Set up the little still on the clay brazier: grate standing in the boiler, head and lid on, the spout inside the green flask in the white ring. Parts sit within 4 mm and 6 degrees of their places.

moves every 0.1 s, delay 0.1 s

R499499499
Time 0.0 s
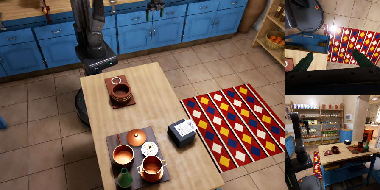C548 R523732641500600500585500552110e433652633

B499498501
B497492503
B493483507
R497499499 B490474511
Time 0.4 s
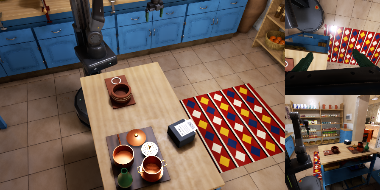C548 R521732641500600500585500553110e432652633

B487466514
B484459517
B482452519
B480446522
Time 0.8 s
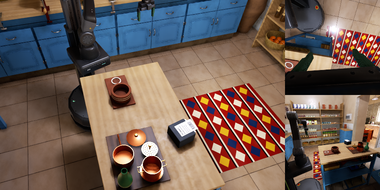C548 R504732643500600500583500556110e417652631

B478442524
B477438525
B476436526
B476434527
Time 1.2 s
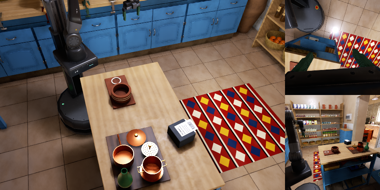C548 R477732645500600500578500562110e392652627

B476434527
B476435527
B477437526
B478440524
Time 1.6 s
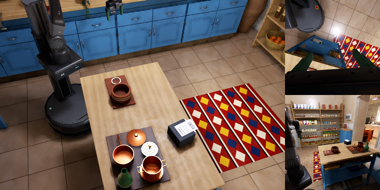C548 R447732645500600500573500568110e364652620

B479445522
B481451520
B484457518
B487464515
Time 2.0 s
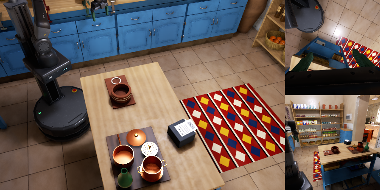C548 R422732642500600500569500573110e340652612

B489471512
B492480508
B495489505
B499495502
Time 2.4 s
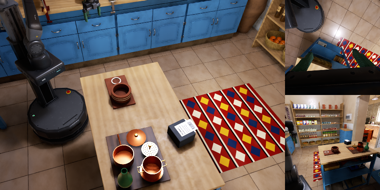C548 R411732641500600500566500575110e328652607

B502496503
B505491507
B507485512
B510479517
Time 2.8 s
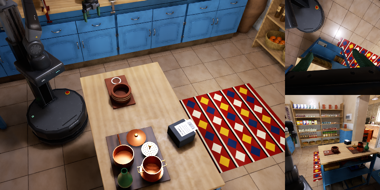C548 R410732640500600499565500576110e327652605

B513474521
B516468526
B519463529
B521459533
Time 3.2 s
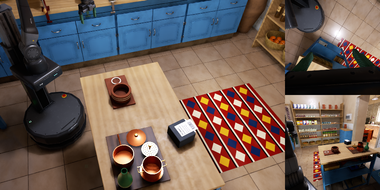C548 R404732635500600500561500580110e323652595

B523455536
B526452540
B528448543
B529444546
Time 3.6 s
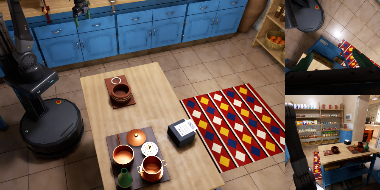C548 R394732624500600500550500586110e320652577

B531441548
B533439549
B534438551
B534437552
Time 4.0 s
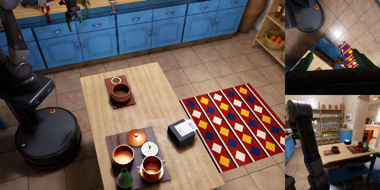C548 R385732609500600500537500593110e318652553

B534435553
B535434554
B536435554
B535435553
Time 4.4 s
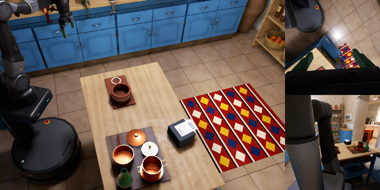C548 R376732592500600500522500598110e319652526

B534436552
B534437551
B533440550
B531442548
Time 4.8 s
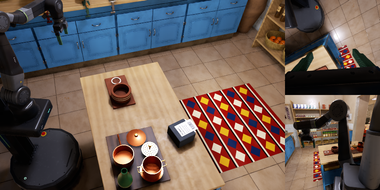C548 R371732574500600500507500600110e325652499

B529444546
B528447543
B526451540
B523455536
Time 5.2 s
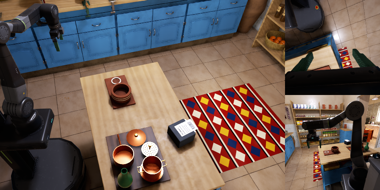C548 R369732558500600500493500600110e334652478

B521459533
B518464530
B516469526
B513474521
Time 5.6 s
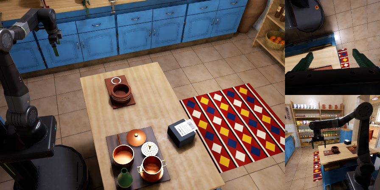C548 R369732548500600500484500599110e342652462

B511479517
B508485512
B505490508
hold
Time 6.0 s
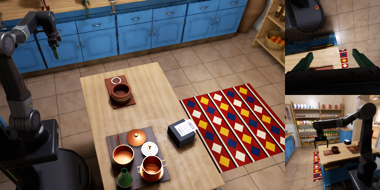C548 R370732541500600500479500598110e347652455

hold
hold
hold
hold
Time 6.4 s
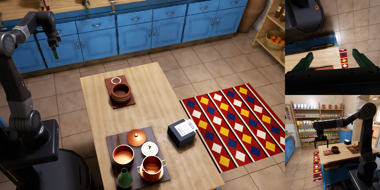C548 R369732541500600500479500598110e348652454

R504497494
R510495488
R520497478
R528500469500500500487
R535503462
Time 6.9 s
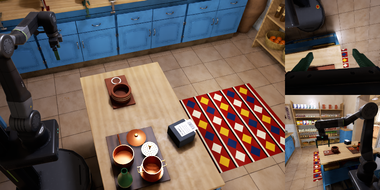C548 R374731537500600500479500598110e348651450

R538505458500500500473
R539507457
R538507457500499499491
R538507457
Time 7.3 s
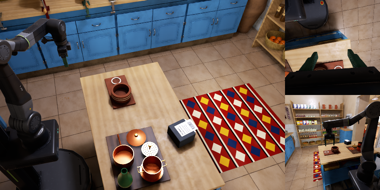C548 R387733522500600500478500598083e349650440

R539508458500499499491
R539509458
R539509458499500500491
R539508458
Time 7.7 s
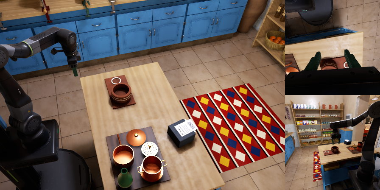C548 R406737502500600501477499597065e348649435

R539508457499500499492
R539508457
R539509458500499499491
R539509458
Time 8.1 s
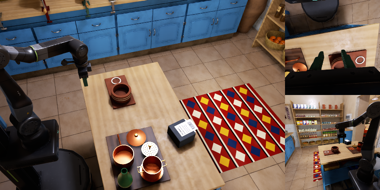C548 R420740486500600500477500597048e350649435

R540508458499499499497
R540508458
R539509458
R539509458
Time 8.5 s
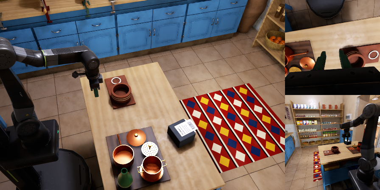C548 R439744466500600500476500597036e358650438

R539509458
R539508458
R539508458
R539508458
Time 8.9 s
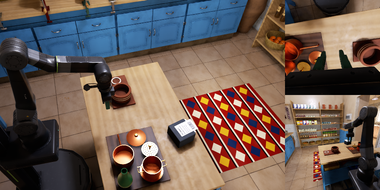C548 R455748448500600500476500597036e371652439

R540509458500499500500
R539509458
R539509458
R538508458499500499500
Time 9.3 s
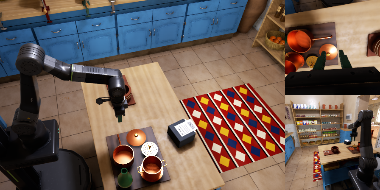C548 R470751433499600501475499597036e387657436

R538509458
R537510458499499499500
R537511459
R537512460
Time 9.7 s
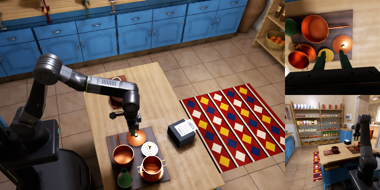C548 R487755414499600500475500597036e404666430

R536515461
R532520465
R526522471
R516520482
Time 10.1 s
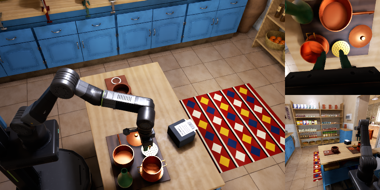C548 R503761397500600500474500597036e420679422

R507515492
R501507498
hold
hold
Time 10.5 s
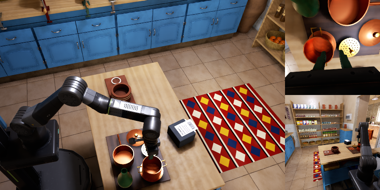C548 R510770390500600500474500597036e425685419

hold
hold
hold
R498498502
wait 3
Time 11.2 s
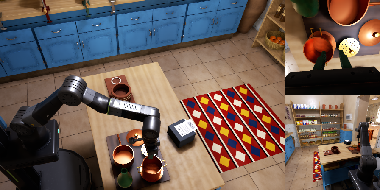C548 R509769390500600500474500597036e425684420

R499503501
R499507501
R500514501
R501520501
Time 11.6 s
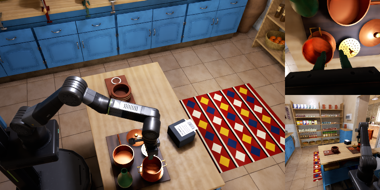C548 R510772390500600500474500597036e425685420

R500523501
R499520501
R499514501
R499510501
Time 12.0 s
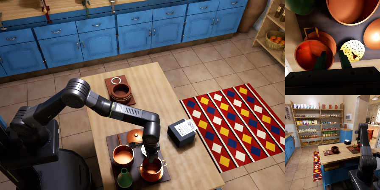C548 R510781391500600500474500597036e428688419

R499505501
hold
hold
R499499501500500500464
hold
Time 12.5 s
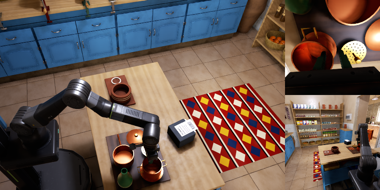C548 R510783391500600500474500597036e429689419

hold
hold
hold
hold
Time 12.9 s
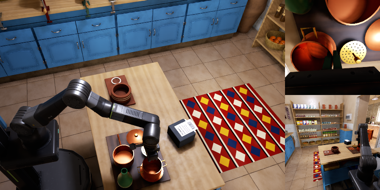C548 R510783391500600500474500597004e429689419

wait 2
R499492500
R498484501
R497471504
R496460510
R493455520
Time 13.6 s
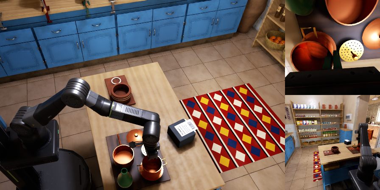C548 R510779391500600500474500597004e427687420

R489458530
R485467540499499500500
R482477546
R481487550500499500500
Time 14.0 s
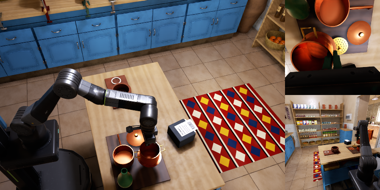C548 R506761403500600500474500596004e419677426

R481493551
R481496551
R480497551500499500500
R481497552
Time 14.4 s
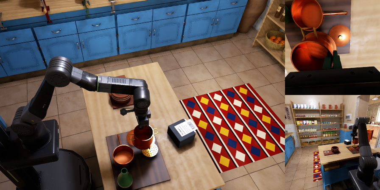C548 R498757425500600500473500596004e410670436

R481497552
R481497551
R480497551
R480496551500499500500
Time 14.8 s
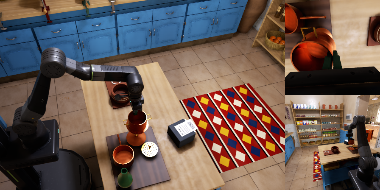C548 R490757447500600500472500596004e403666444

R481497551
R481497550
R481497551
R481497551500499499500
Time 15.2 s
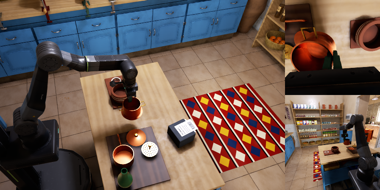C548 R482756469500600500471500596004e397664452

R481497551
R480497550500499500500
R481497550
R481499550
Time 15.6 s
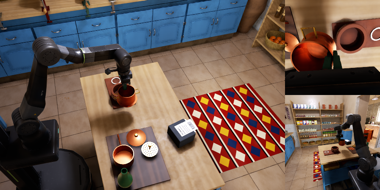C548 R475756489501600500471500596004e392664460

R481501550500499500500
R482505545
R486508538
R491511524
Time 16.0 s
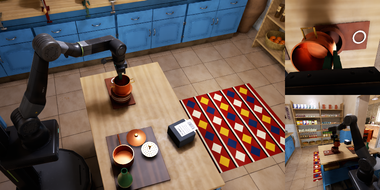C548 R466757513500600500469500595004e390666469

R495510510
R498505502
R499500499
hold
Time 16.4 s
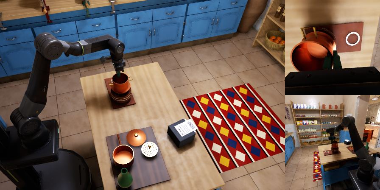C548 R463761520500600500469500595004e391668473

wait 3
R499498498
R500499496
hold
R499498498
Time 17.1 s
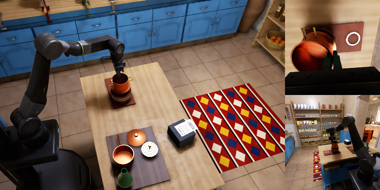C548 R464761519500600500469500595004e391668473

hold
R499498499
R499500499
R499504499499500499500
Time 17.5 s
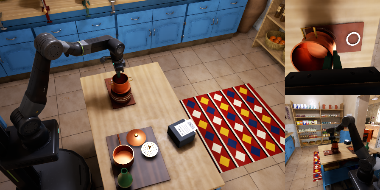C548 R463761519500600500469500595004e391668473

R499509499
R499512499
R500513498
R499511498
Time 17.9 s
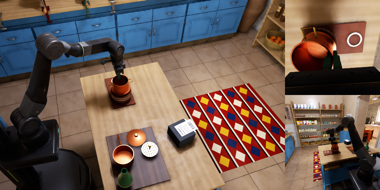C548 R463765519501600500469501595004e391669474

R499507498
R499502499
hold
hold
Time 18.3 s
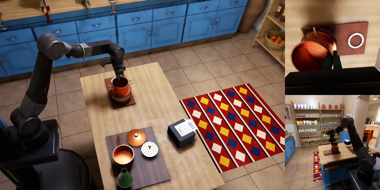C548 R463769519500600500469501595004e392670475

R500500499500501500522
hold
hold
hold
hold
